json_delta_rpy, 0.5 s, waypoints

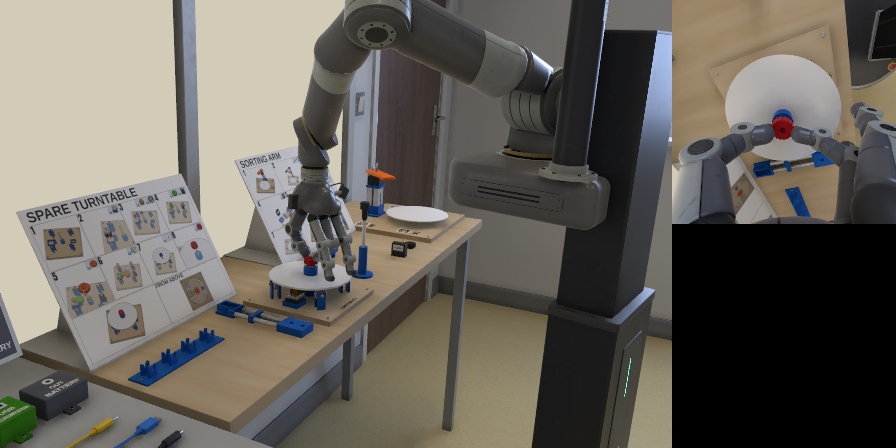R 478 165 900, 1 0 -100, -99 15 -1, 20, tips 0 -24 159, 30 95 176, 0 19 161, -30 95 176. Base. Camera -430 1189 1356, 61 -75 -27, -77 -64 3

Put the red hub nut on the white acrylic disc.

{"arm": {"position": {"x": 0.1, "y": 0.0, "z": -1.1}, "rotation": {"roll": 0.0, "pitch": 0.0, "yaw": -0.1}, "grip": 0.19, "thumb": {"thumb_x": 0.0, "thumb_y": -5.7, "thumb_z": -0.1}, "index": {"index_x": 0.0, "index_y": 0.4, "index_z": -0.1}, "middle": {"middle_x": 0.0, "middle_y": 4.9, "middle_z": 0.1}, "ring": {"ring_x": 0.0, "ring_y": -0.1, "ring_z": 0.1}}}
